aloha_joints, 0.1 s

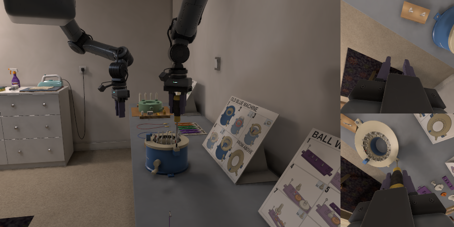R joints 80 30 -109 100 -68 -13 123, 422 -138 267, 0 0 -100, 60 -80 0, 30. L joints 36 47 -72 110 -76 -41 142, 311 214 191, 0 -1 -100, 0 -100 1, 36. Torso joints 745. Base. Camera -47 -936 473, 47 85 -23, 88 -48 1
[0.621, 0.827, -1.256, 1.923, -1.329, -0.708, 2.471, 0.38, 1.396, 0.517, -1.905, 1.753, -1.182, -0.218, 2.146, 0.32, 0.745, 0.000, 0.000, 0.000]

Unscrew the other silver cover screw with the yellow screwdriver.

[0.623, 0.829, -1.254, 1.929, -1.336, -0.707, 2.478, 0.38, 1.451, 0.494, -1.988, 1.763, -1.122, -0.189, 1.730, 0.00, 0.743, 0.000, 0.000, 0.000]
